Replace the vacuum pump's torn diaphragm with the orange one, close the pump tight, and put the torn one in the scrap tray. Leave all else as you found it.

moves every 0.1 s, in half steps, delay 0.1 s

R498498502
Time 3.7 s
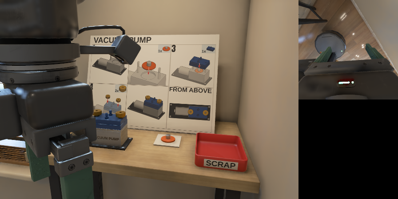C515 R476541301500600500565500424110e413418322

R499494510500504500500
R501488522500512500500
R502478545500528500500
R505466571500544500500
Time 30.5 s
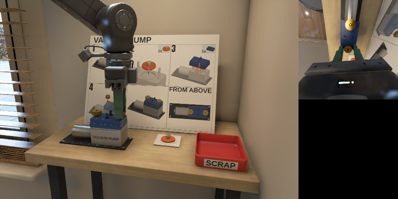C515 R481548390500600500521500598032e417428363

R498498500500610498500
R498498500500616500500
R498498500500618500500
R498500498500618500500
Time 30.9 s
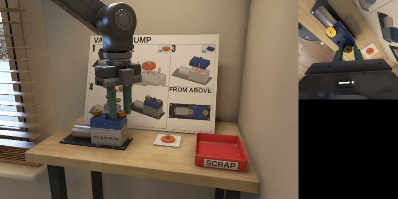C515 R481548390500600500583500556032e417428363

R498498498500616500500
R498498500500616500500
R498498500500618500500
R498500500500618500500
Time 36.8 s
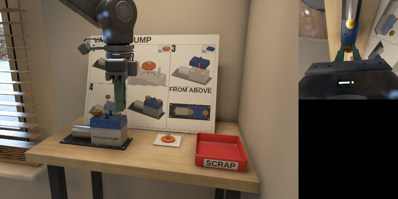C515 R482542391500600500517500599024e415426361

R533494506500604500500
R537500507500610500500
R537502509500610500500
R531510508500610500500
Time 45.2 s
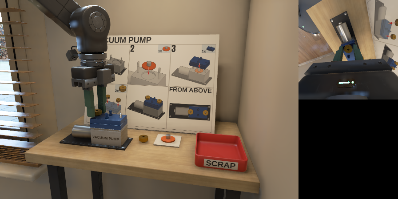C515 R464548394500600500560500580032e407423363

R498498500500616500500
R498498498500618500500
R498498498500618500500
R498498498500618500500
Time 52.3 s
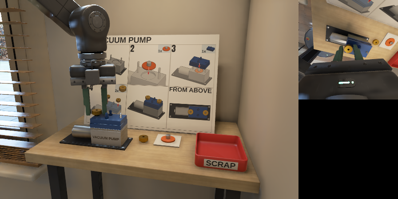C515 R464548394500600500600500504032e407423363

R498500498500618500500
R498498500500618500500
R498498500500616500500
R498498498500616500500
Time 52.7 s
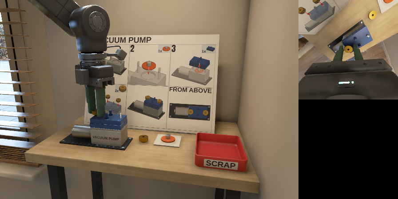C515 R464548394500600500556500417032e407423364

R498498498500618500500
R498498500502618500500
R498498500502618500500
R498498498500618500500
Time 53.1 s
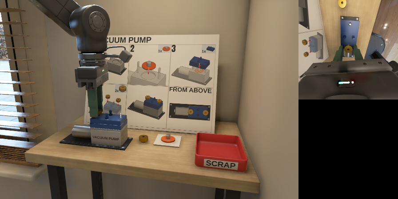C515 R464548394500600500470500405032e407423363

R500498498500616500500
R500500500500616500500
R498500500500618500500
R498498500500616500500
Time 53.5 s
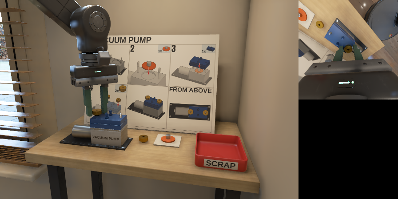C515 R464548394500600500412500453032e407423363

R498498498500602500500
R498498498500584500468
R498498498500548498500
R498498500500516498500
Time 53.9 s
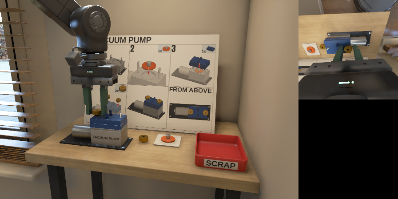C515 R464548394500600500403500523030e407423363

hold
hold
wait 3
R498500500500464500500
R498498500500426500500
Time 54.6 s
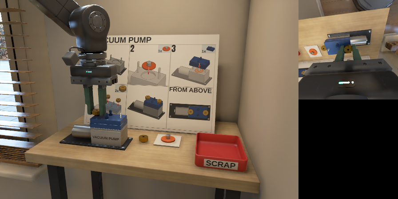C515 R464548394500600500402500521024e407423363

R498498500500402500500
R498500500500390500500
R498500500500384500500
R498498500500382500500
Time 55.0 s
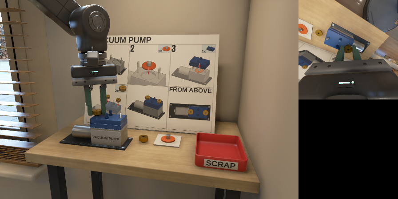C515 R464548394500600500415500447024e407423363

R498498500500382500500
R498498500500384500500
R498498500500384500500
R498500500500382500500
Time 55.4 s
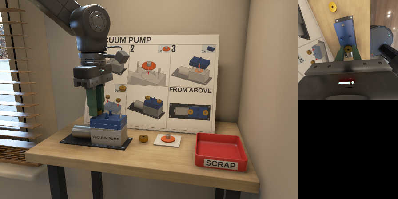C515 R464548394500600500488500401024e407423363

R498500500500382500500
R498500500500382500500
R498498500500382500500
R498498500500384500500
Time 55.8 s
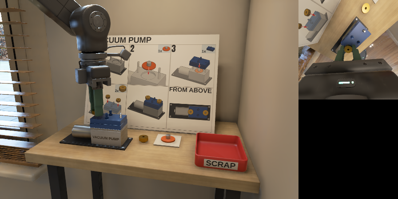C515 R464548394500600500562500422024e407423363

R498498500500384500500
R498498500500382500500
R498498500500382500500
R498500500500382500500
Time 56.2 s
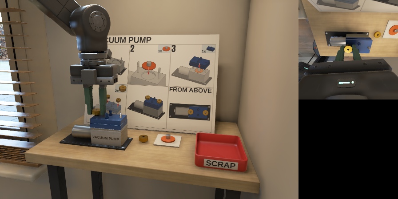C515 R464548394500600500599500511024e407423363

R498498500500382500500
R498498500500384500500
R498498500500384500500
R498498500500384500500
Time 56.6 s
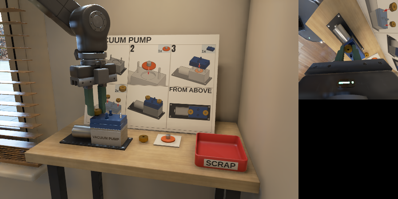C515 R464548394500600500554500584024e407423363

R498498500500396500500
R498500500500416500510
R498500500500450500508
hold
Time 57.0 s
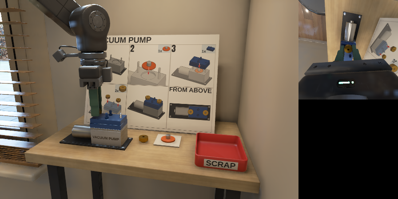C515 R464548394500600500491500600024e407423363

hold
hold
R498498498
hold
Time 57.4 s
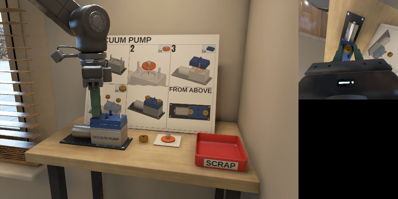C515 R464548394500600500483500599032e407423364

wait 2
R498498498500536500500
R498498498500574500500
R500498500500596500500
R500500500500610500500
